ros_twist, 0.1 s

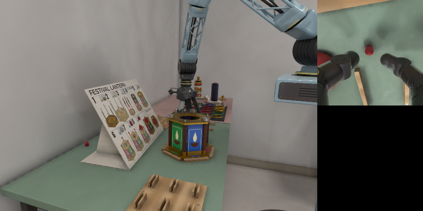R 608 38 49, 0 0 -100, 3 -100 0, 32, tips 0 -29 176, 30 124 157, 0 26 178, -30 125 157. Camera 109 1027 357, 55 -81 -21, -83 -56 0

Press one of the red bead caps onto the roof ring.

twist: {linear: {x: 0.001, y: -0.001, z: -0.007}, angular: {x: 0.00, y: 0.00, z: 0.05}}
gripper: {position: 0.032}
thumb: {thumb_x: 0.000, thumb_y: 0.009, thumb_z: -0.001}
index: {index_x: 0.000, index_y: 0.000, index_z: 0.000}
middle: {middle_x: 0.000, middle_y: 0.000, middle_z: 0.000}
ring: {ring_x: 0.000, ring_y: 0.000, ring_z: 0.000}
